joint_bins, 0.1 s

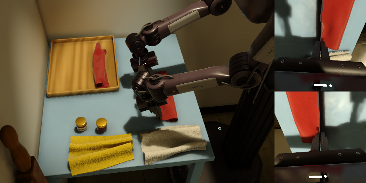R joints 4 -3 -6 67 -7 -90 -75, 370 -153 33, -34 0 -94, 94 0 -34, 2. L joints 10 -6 -13 57 -28 -88 -48, 372 65 34, -34 0 -94, -94 0 34, 2. Torso joints 944. Base. Camera 550 808 1039, -8 -65 -75, -99 12 0

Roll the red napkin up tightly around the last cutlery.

129 128 128 126 128 128 128 10 128 128 128 127 128 129 128 9 128 128 128 128
